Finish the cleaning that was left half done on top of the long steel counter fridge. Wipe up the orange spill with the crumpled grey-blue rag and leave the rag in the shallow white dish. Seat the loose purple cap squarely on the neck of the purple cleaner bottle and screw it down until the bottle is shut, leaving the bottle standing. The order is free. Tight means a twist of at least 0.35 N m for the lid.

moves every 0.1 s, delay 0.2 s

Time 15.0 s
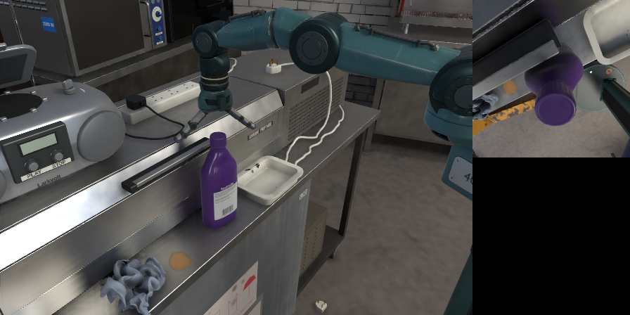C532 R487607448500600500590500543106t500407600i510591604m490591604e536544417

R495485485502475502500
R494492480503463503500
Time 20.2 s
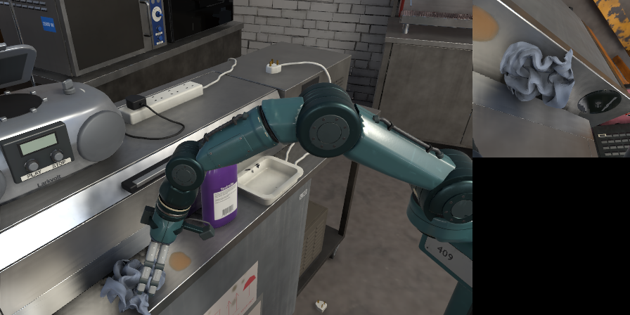C532 R459639383463593498505500400106t500416609i510583610m490582610e533563381

hold
hold
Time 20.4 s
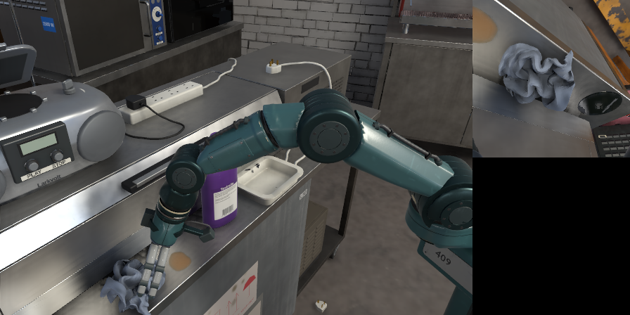C532 R459640383463593498505500400106t500416609i510583610m490582610e533565380

hold
R499508503t500501501i500499501m500499501
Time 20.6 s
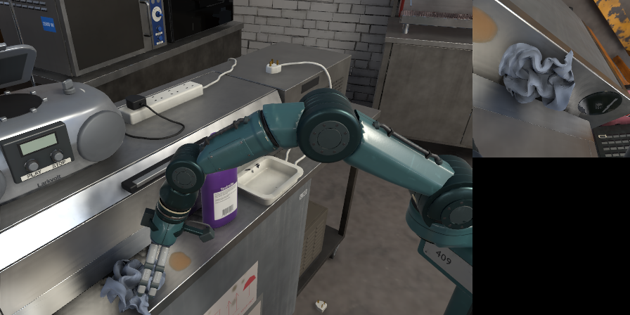C532 R459640383463593498505500400106t500416609i510583610m490582610e533565380

R495517505
R491526508i500499500m500499500
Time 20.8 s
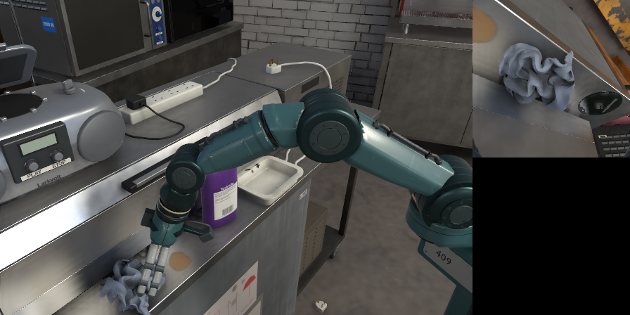C532 R459640383463593498505500400106t500416609i510583610m490582610e533565380

R489532510
R490533510
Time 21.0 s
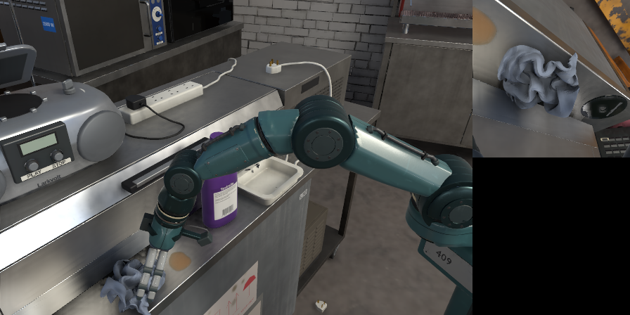C532 R457645385463593498505500400106t500417609i510582611m490582611e532568381

R492530507
R495524505m500502499
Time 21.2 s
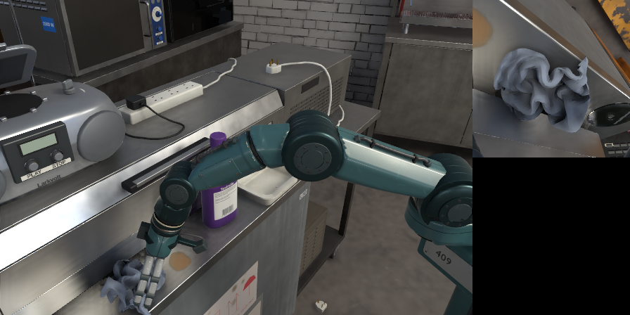C532 R454652387463593498505500400106t500417610i510581611m490580612e529575383

R498517503
R500509501
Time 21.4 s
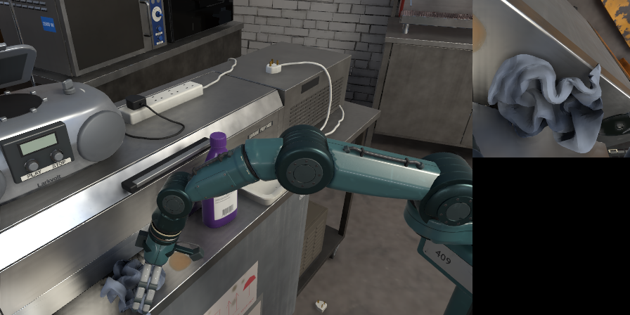C532 R453659388463593498505500400106t500417610i510580611m490580612e527582384

hold
hold
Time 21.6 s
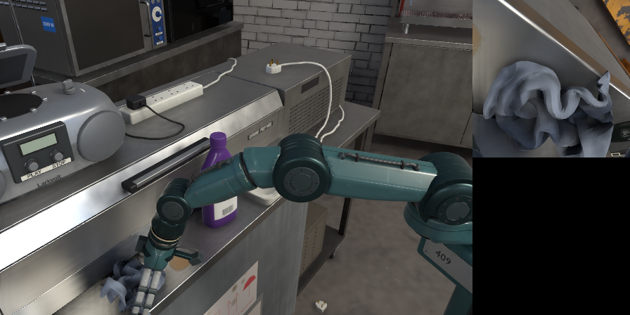C532 R452662389463593498505500400106t500417610i510580611m490582611e526586385

Rt500505503i500496503m500496503
Rt500505504i500495504m500495504
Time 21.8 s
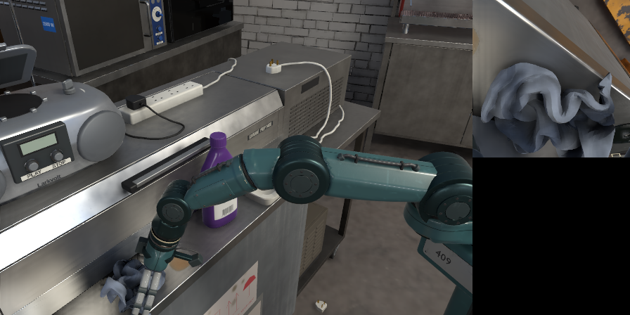C532 R452662389463593498505500400106t500417610i510580611m490582611e526587385

Rt500505504
Rt500504504i500495504
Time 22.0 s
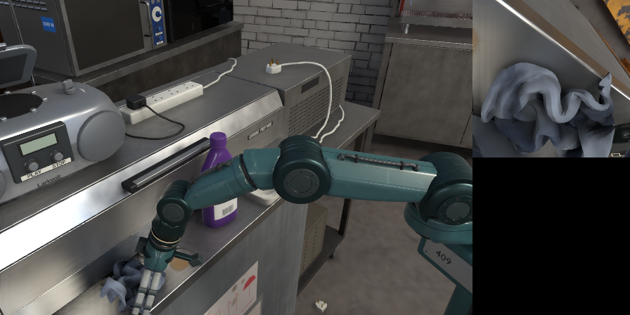C532 R452662389463593498505500400106t500420611i510579612m490580612e526587385

Rt500506504i500494504m500493505
Rt500508505i500494504m500493505
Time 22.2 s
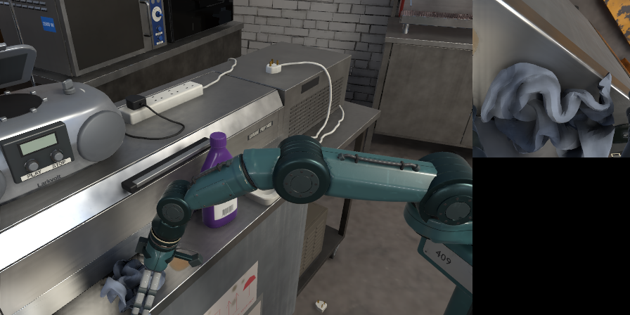C532 R452662389463593498505500400106t500422613i510576615m490578614e526587385

Rt500510506i500494504m500492505
Rt500506504i500494504m500492505
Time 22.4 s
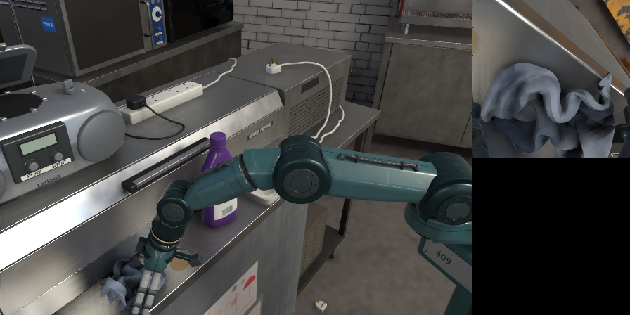C532 R452662389463593498505500400106t500426616i510573617m490575616e526587385

Rt500500499i500494503m500492504
Ri500493503m500498501
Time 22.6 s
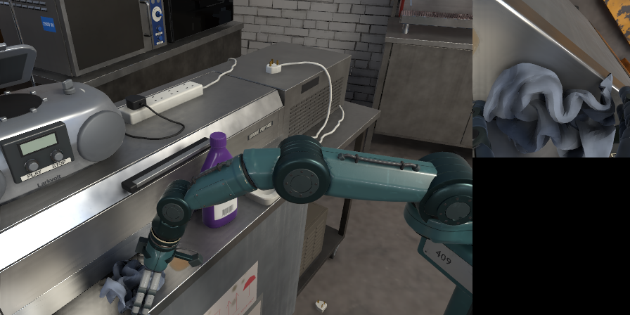C532 R452662389463593498505500400106t500431619i510570619m490571619e526587385

R501500500t500499499i500493502
Rt500498499i500496501
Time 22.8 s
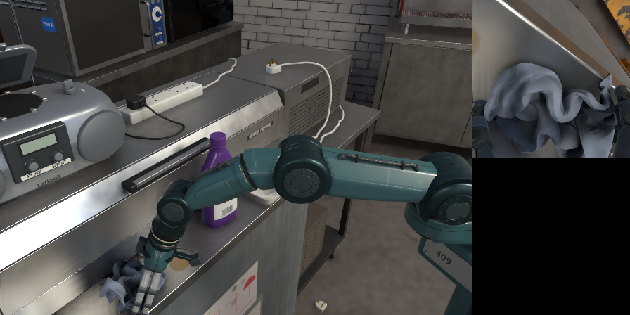C532 R452662389463593498505500400106t500430619i510566621m490569620e526587385

Rm500498501
Rt500509504i500491503m500490504
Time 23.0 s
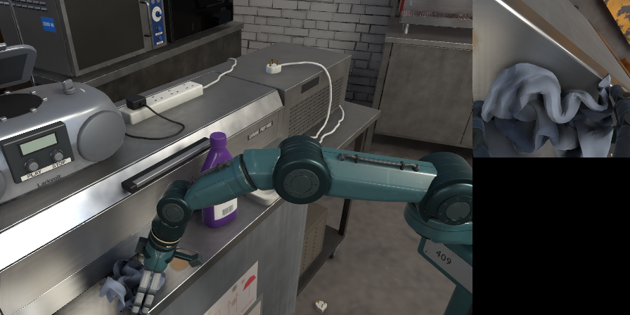C532 R452662389463593498505500400106t500429618i510562622m490569620e526587385

Rt500519508i500482505m500482506
Rt500527509i500476506m500477507
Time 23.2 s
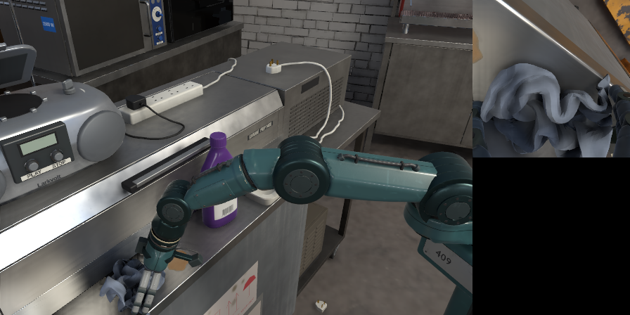C532 R452662389463593498505500400106t500428617i510562622m490568620e526587385

Ri500477505
Rt500526507i500476503m500477506
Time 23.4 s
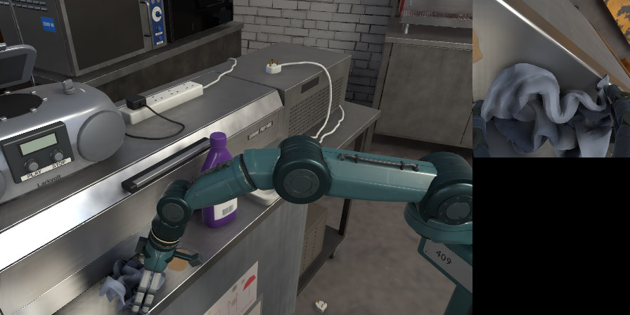C532 R452662389463593498505500400106t500432619i510559624m490565622e526587385

Ri500476503
hold
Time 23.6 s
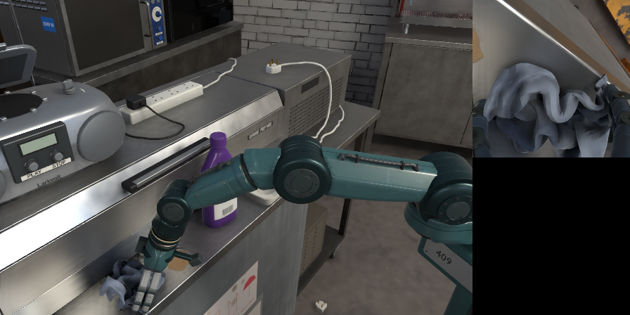C532 R452662389463593498505500400106t500435620i510558624m490563623e526587385

hold
R507500505500504500500
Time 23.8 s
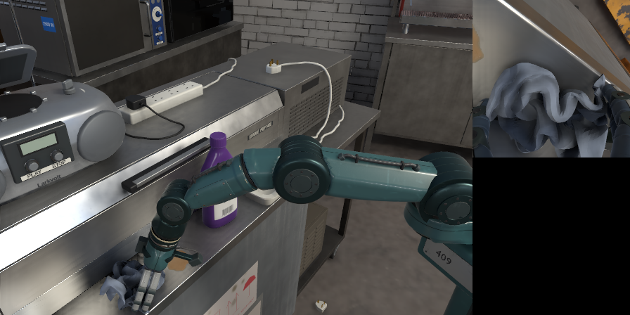C532 R452662389463593498505500400106t500437621i510556625m490561623e526587385

R514501511500509500500t500526506i500473500m500476503
R519501517500513500500
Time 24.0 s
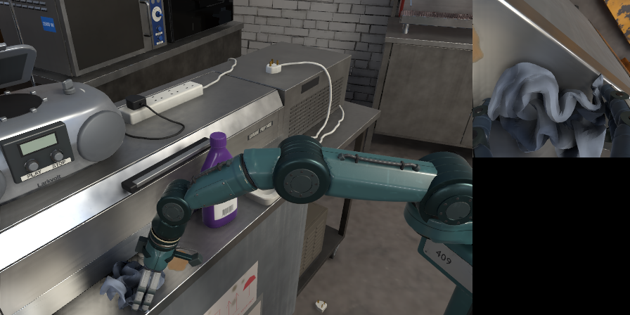C532 R452662389463593499504500400103t500439622i510555625m490559624e526587385

R521502520500515500500
R521502520500515500500
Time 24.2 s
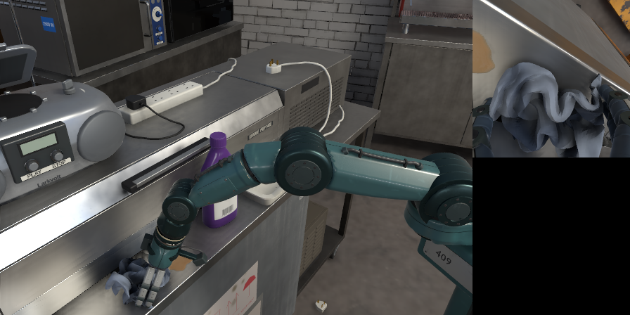C532 R455662392462593501496500400100t500440623i510552625m490557624e527583385

R522502520500513499500t500525505i500478500
R521502521500511499500
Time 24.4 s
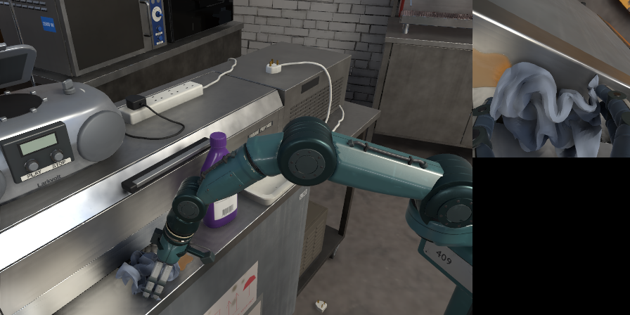C532 R459662396462592506485500401096t500441623i510550625m490554624e528579386

R521502523500508499500t500524503i500477499m500479501
R521503523500505500500t500523502i500476499
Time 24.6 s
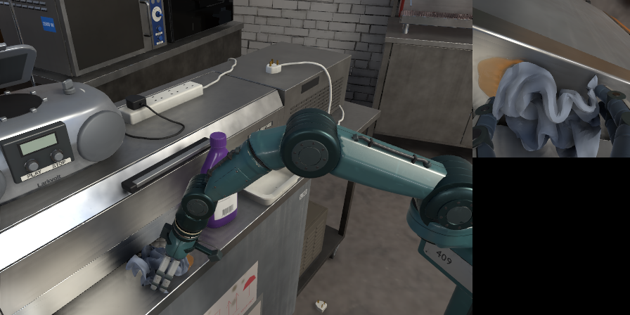C532 R463662400463593509477500403093t500444624i510549624m490554624e529576386

R520502524
R519501523
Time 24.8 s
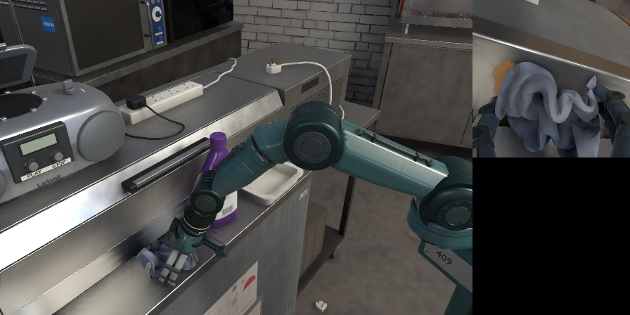C532 R467662405464593511472501404089t500446625i510547624m490552624e531573388

R519501523
R516501519t500520501i500475498m500479500
